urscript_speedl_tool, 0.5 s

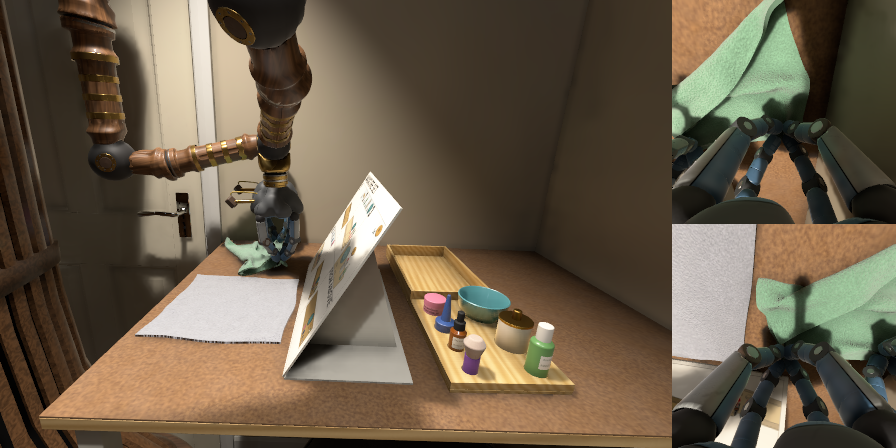R -136 304 789, 4 100 1, 55 -3 83, 1, tips 0 -10 179, 11 1 177, 0 11 178, -12 5 178. L -170 305 945, 3 100 0, -71 2 71, 9, tips 0 11 179, 14 -2 178, 1 -18 176, -12 -2 179. Base. Camera 349, 1 27 96, 100 -4 0

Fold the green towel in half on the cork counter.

speedl(in_tool([-0.006, 0.000, -0.035, -0.02, -0.04, 0.06]), a=5) # right
rq_move(255) # right
set_thumb([0.000, 0.000, 0.000]) # right
set_index([0.000, 0.000, 0.000]) # right
set_middle([0.000, 0.000, 0.000]) # right
set_ring([0.000, 0.000, 0.000]) # right
speedl(in_tool([-0.005, -0.009, -0.035, 0.04, -0.04, 0.00]), a=5) # left
rq_move(255) # left
set_thumb([0.000, 0.000, 0.000]) # left
set_index([0.000, 0.000, 0.000]) # left
set_middle([0.000, 0.000, 0.000]) # left
set_ring([0.000, 0.000, 0.000]) # left
set_base([0.000, 0.000, 0.000])
